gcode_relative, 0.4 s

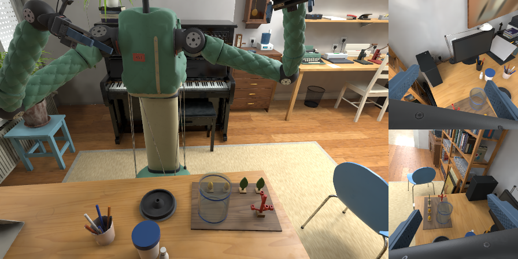R 609 -57 685, 26 89 -37, 91 -11 39, 110. L 563 534 783, 84 -30 -46, -47 -82 -31, 110. Camera 1322 226 840, -84 2 -55, 2 100 2

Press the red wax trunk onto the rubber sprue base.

T1 G91 G1 X-0.6 Y-0.4 Z0.3
T2 G91 G1 X6.0 Y-0.2 Z-22.3 A-0.3 B1.1 C0.8 S110.0
